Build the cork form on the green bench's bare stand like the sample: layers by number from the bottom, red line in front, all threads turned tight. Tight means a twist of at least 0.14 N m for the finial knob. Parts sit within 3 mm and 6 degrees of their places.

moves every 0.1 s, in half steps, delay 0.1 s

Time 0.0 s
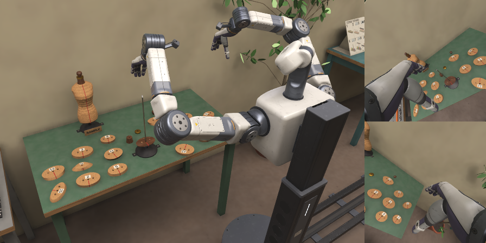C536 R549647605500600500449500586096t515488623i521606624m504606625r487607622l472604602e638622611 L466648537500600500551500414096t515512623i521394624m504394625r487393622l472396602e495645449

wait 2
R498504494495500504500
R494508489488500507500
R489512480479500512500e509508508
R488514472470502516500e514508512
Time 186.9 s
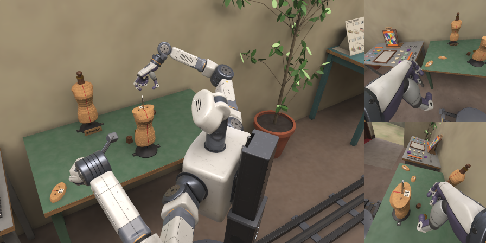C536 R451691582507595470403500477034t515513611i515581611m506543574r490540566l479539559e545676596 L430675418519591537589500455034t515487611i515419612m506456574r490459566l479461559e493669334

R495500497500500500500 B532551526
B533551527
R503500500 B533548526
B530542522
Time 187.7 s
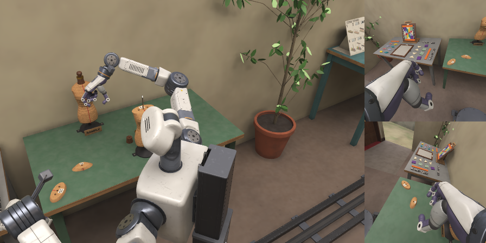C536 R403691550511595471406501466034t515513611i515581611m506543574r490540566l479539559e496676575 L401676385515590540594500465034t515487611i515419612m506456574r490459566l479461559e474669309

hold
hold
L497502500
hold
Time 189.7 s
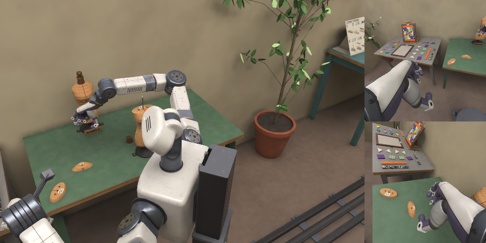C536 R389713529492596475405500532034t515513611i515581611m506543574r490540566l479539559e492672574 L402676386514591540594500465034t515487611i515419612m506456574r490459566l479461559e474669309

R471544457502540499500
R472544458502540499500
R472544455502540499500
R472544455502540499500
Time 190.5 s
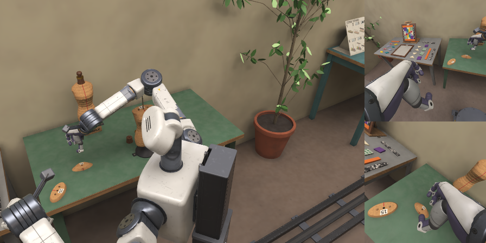C536 R378730513483597484433500574034t515513611i515581611m506543574r490540566l479539559e463665558 L402676386514591540594500465034t515487611i515419612m506456574r490459566l479461559e474669309

R471544457502540499500
R472546455503540498500
R472544455503538498500
R472544455500538497500
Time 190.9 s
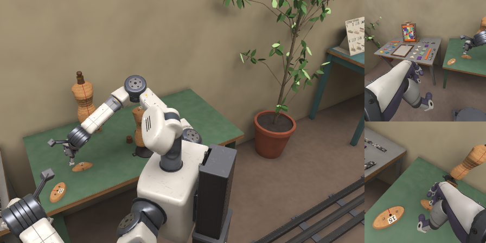C536 R372739505481598491456500590034t515513611i515581611m506543574r490540566l479539559e447668545 L402676386514591540594500465034t515487611i515419612m506456574r490459566l479461559e474669309

R471544457500538497500e436526423
R471546457500540497500e440528418
R471544457502538499500
R471544457500538497500
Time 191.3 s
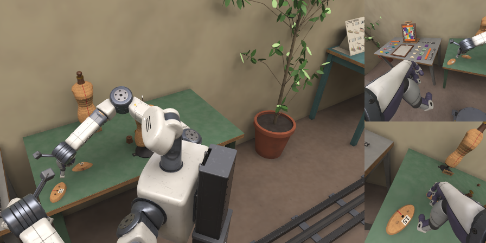C536 R366748496481598496482500598034t515513611i515581611m506543574r490540566l479539559e435674529 L402676386514591540594500465034t515487611i515419612m506456574r490459566l479461559e474669309

R473540460500536497500
R474536464500532497500e465552433
R479530471502526499500e476552450
R487522480500518500500e482546468
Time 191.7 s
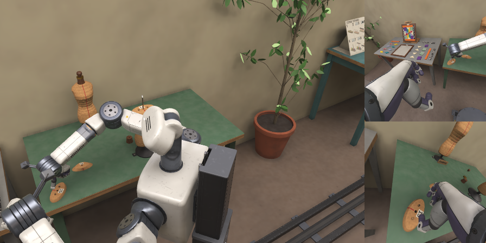C536 R361756489483599501505500600034t515513611i515581611m506543574r490540566l479539559e428685516 L402676386514591540594500465034t515487611i515419612m506456574r490459566l479461559e474669309

R494510489e490526485
R498504497500502500500e497508492
R500500500
hold
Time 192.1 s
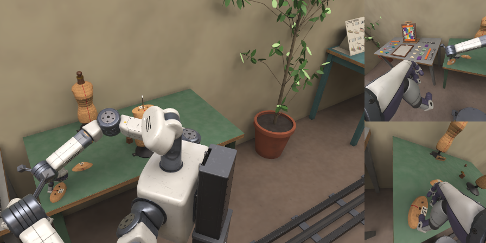C536 R360757488483599502509500600034t515513611i515581611m506543574r490540566l479539559e426688513 L402676386514591540594500465034t515487611i515419612m506456574r490459566l479461559e474669309

hold
R500520500e499522506
R501536502e498538507
R501544502e499548508
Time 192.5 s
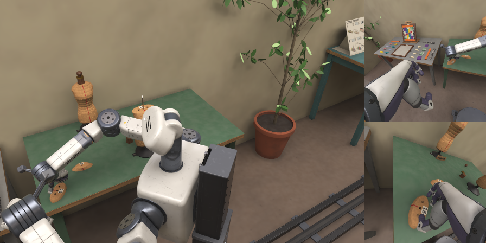C536 R361762488483599502509500600034t515513611i515581611m506543574r490540566l479539559e426691514 L402676386514591540594500465034t515487611i515419612m506456574r490459566l479461559e474670309

R500536500e500548510
R500530500e499540506
R500522500e501526502
R500514500e501516502
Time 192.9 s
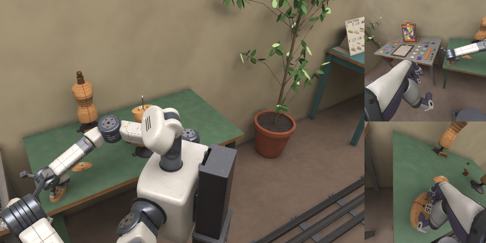C536 R361767488483599501508500600034t515513611i515581611m506543574r490540566l479539559e426699515 L402676386514591540594500465034t515487611i515419612m506456574r490459566l479461559e474669309

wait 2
Rt501500500
hold
Rt501504496i501495496
hold
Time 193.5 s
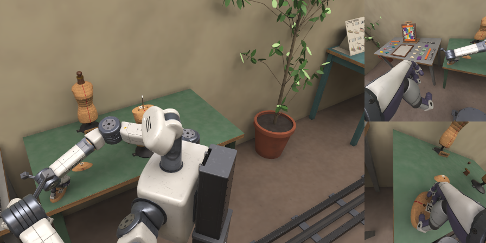C536 R361767488483599501508500600033t515514610i515580611m506543574r490540566l479539559e426700515 L402676386514591540594500465034t515487611i515419612m506456574r490459566l479461559e474669309

Rt501504497
Rt500500501i500500501
Rt499503501i500497500m500500497r500501498l500500498
Ri500496500r500500497l501500497
